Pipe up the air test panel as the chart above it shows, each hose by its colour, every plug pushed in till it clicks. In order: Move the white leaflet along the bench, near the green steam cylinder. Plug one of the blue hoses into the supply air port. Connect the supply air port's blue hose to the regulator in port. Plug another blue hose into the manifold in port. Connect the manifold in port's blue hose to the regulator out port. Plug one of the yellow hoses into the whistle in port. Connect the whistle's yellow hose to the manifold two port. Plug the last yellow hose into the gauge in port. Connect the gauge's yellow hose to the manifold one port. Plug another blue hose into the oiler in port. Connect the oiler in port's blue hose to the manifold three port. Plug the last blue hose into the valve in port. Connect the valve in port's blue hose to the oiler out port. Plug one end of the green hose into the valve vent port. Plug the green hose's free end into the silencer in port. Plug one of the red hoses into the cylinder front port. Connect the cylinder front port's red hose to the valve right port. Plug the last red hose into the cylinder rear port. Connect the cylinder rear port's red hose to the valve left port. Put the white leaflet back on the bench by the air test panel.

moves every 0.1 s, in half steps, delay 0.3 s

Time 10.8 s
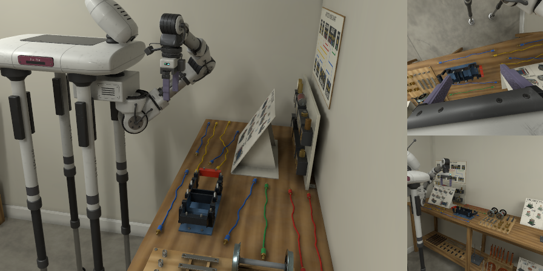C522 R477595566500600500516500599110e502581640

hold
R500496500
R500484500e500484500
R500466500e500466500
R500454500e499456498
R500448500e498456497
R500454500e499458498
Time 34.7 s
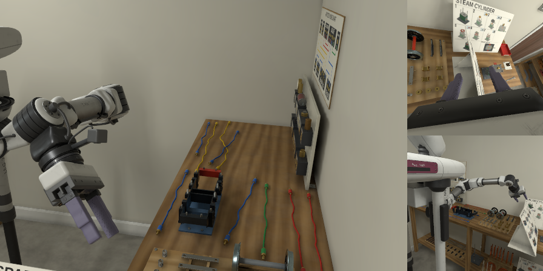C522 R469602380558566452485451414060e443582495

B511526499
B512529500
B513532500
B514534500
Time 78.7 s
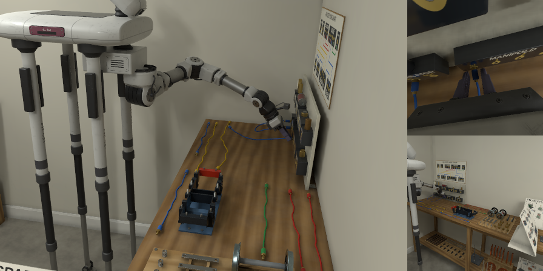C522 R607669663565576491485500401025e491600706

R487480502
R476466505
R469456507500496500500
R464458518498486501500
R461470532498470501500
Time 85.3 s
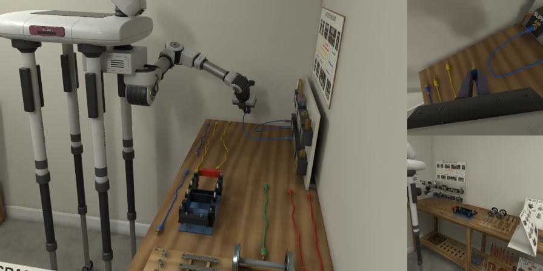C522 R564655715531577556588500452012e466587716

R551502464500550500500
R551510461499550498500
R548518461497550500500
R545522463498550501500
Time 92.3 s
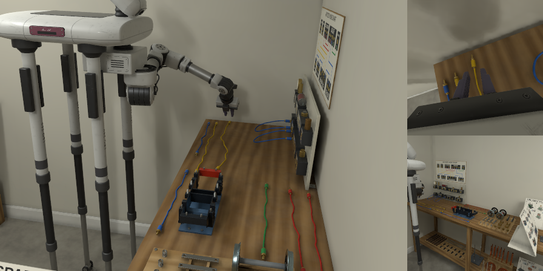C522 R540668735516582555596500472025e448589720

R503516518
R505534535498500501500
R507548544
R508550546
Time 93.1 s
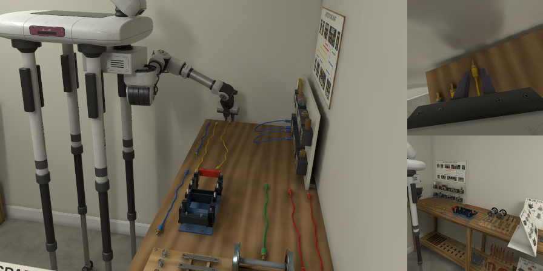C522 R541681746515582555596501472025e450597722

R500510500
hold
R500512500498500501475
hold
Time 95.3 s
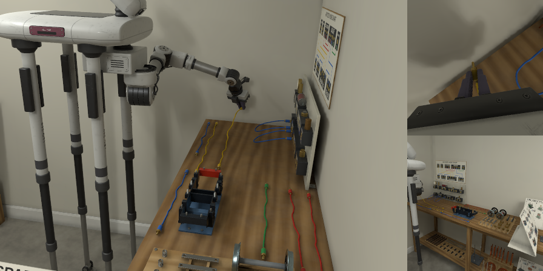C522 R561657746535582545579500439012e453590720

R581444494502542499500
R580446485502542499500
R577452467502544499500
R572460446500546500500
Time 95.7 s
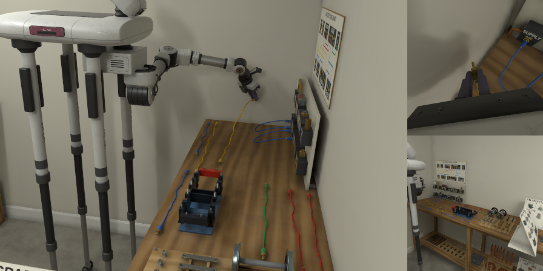C522 R578645746547582532557500418012e462591718

R558472422500546500500
R542482407500544500500
R525490399500544500500
R513494398499544498500
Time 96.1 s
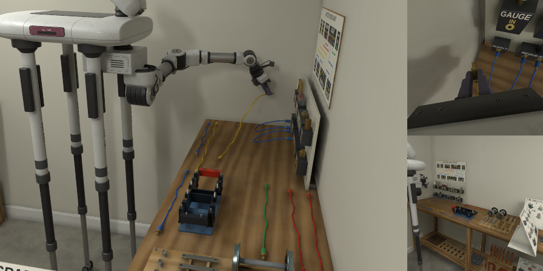C522 R593636735555582514526499403012e472593715

R507498402499540498500
R508500414500534500500
R521504439498524501500
R533510467498512501500
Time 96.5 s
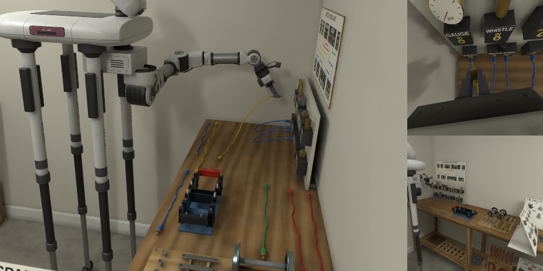C522 R597634713558582497495500400012e474596715

R530510486
R521506495
R513502498
R507502500
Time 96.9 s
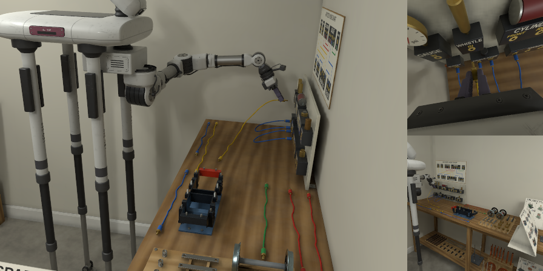C522 R603636704556582489483499401012e481598712

hold
hold
hold
hold
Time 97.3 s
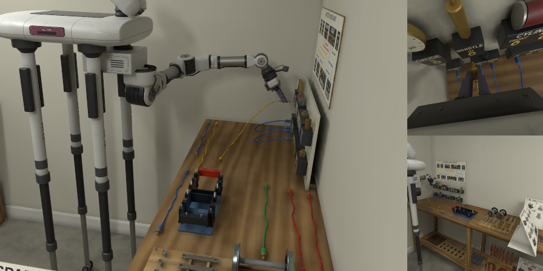C522 R605636704556582490483499401012e482598711

hold
hold
hold
hold
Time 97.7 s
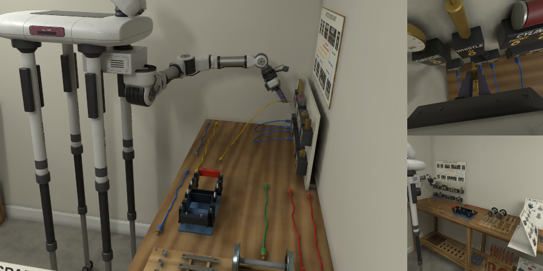C522 R605636704556582490483499401012e482598711

hold
hold
hold
hold
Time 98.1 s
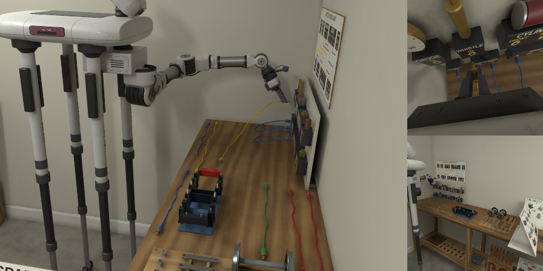C522 R605636704556582490483499401012e482598711

hold
hold
hold
hold
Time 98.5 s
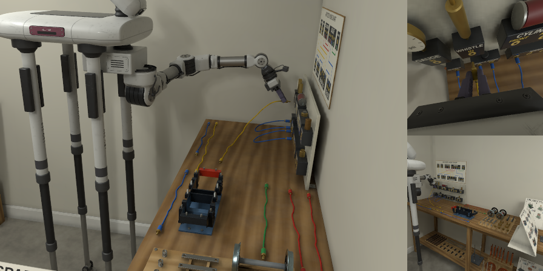C522 R605636704556582490483499401012e482598711

hold
hold
hold
R508500497501502502500
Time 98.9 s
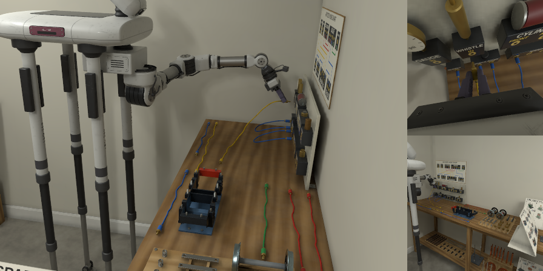C522 R605636704556582490483499401012e482598711

R514500495502502503500
R518500495503502505500
R519500496
R519500496501500502500
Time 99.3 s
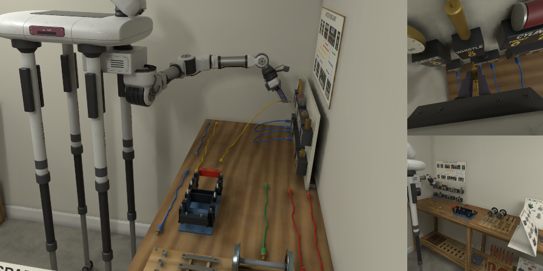C522 R606636703555583490482500402012e485598710

R519500496
R520500498
R522500497
R524500495
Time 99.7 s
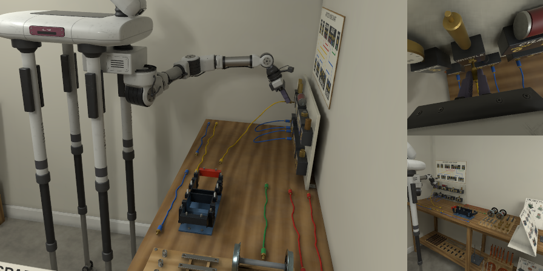C522 R610636703554584490482500402012e490598707

R524500495
R522500497
hold
R509500499
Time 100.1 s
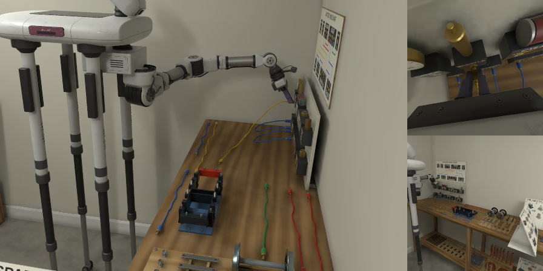C522 R612636702552585490482500402012e493598704

R504500499
R500500500
R497500500
hold
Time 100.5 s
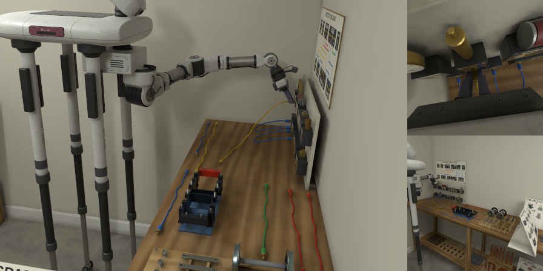C522 R613636702553584491482500402012e493598704

R497500500
hold
hold
hold
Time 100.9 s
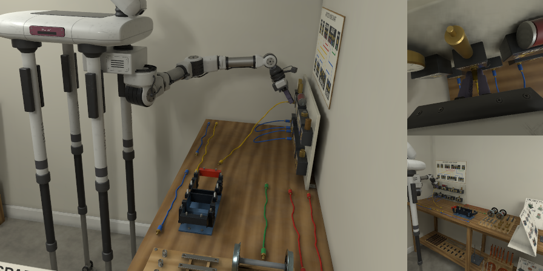C522 R613636702554584491482500402012e492598705

hold
hold
hold
hold
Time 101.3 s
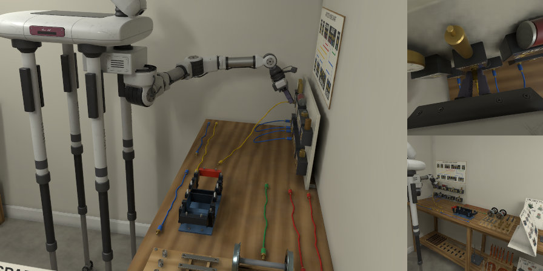C522 R613636702554584491482500402012e492598705

hold
hold
hold
hold
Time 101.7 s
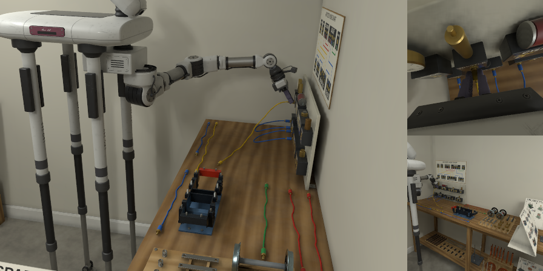C522 R613636702554584491482500402012e492598705

hold
hold
hold
hold
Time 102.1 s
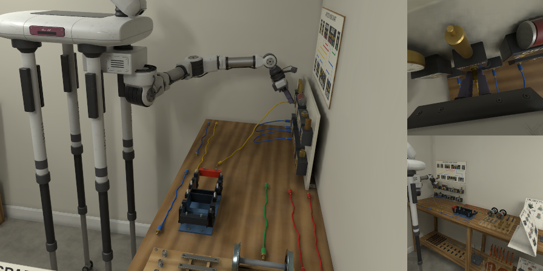C522 R613636702554584491482500402012e492598705

hold
hold
hold
hold
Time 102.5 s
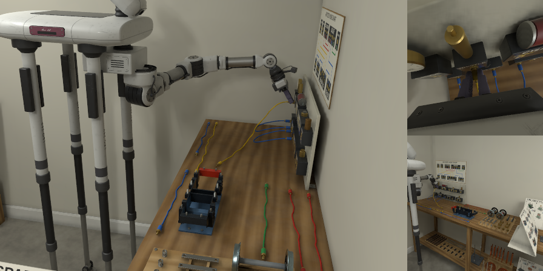C522 R613636702554583491482500402012e492598705

hold
hold
hold
hold
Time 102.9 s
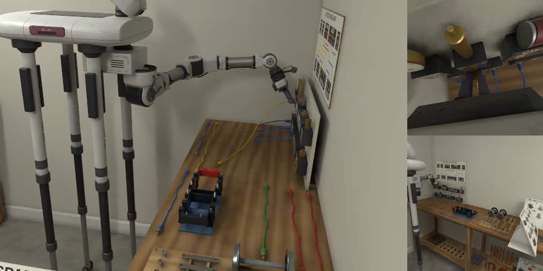C522 R613636702554583491482500402012e492598705

hold
hold
hold
hold
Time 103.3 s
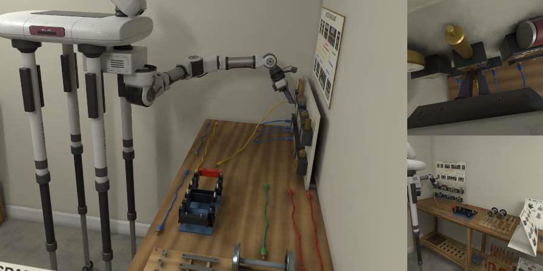C522 R613636702554583491482500402012e492598705

hold
hold
hold
hold
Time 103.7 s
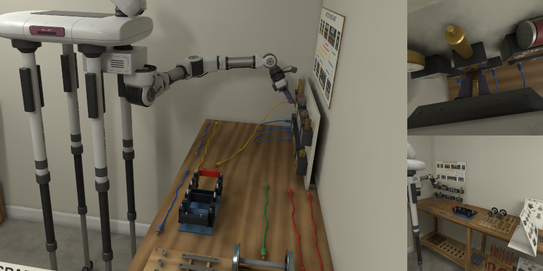C522 R613636702554583491482500402012e492598705

hold
hold
hold
hold
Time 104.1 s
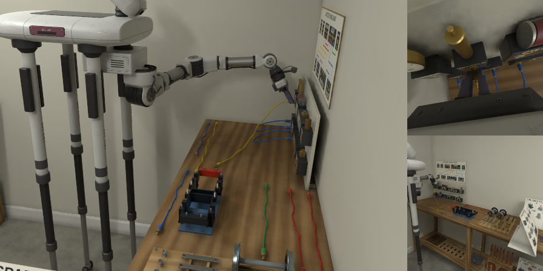C522 R613636702554583491482500402012e492598705

hold
hold
hold
hold
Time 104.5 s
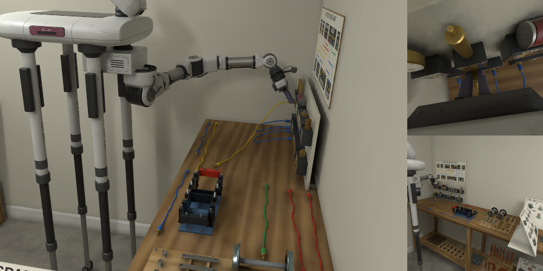C522 R613636702554583491482500402012e492598705

R496498501501500502513
hold
hold
hold
hold
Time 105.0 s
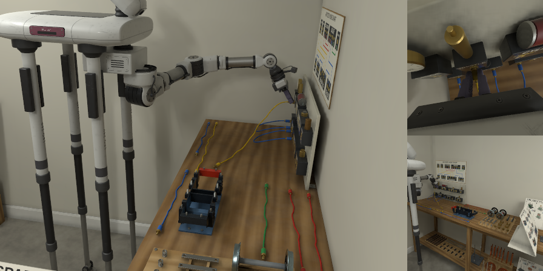C522 R613636702554584491482501402021e492598705

R496490501
R487476502
R477458502500502500500
R466450497499506498500
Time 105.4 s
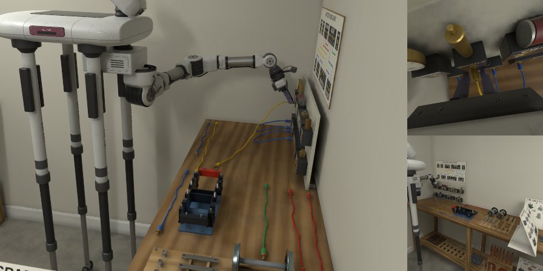C522 R612635702554584491482501402025e492597705

R453456475499520498500
R443466447499536498500
R435476428497546500500
R428486419497552500500
